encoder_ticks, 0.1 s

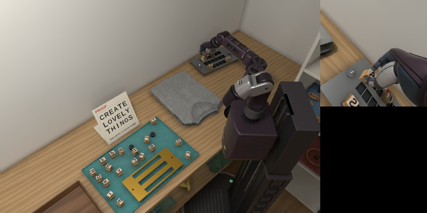R joints 107 126 -96 76 86 -59 -12, 146 -699 92, 0 0 -100, 77 -64 0, 7, tips 14 25 105, 13 51 105, 6 37 54, -8 35 49, -18 35 44. Torso joints 593. Base. Camera 384 696 1246, 1 -65 -76, -100 -3 1
3267,3484,955,2914,3025,1379,1909,7,14,25,105,13,51,105,6,37,54,-8,35,49,-18,35,44,593,0,0,2048

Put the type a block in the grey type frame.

3274,3429,948,2742,3005,1408,1923,0,14,32,103,14,45,103,6,37,55,-8,35,49,-18,34,44,593,0,0,2048
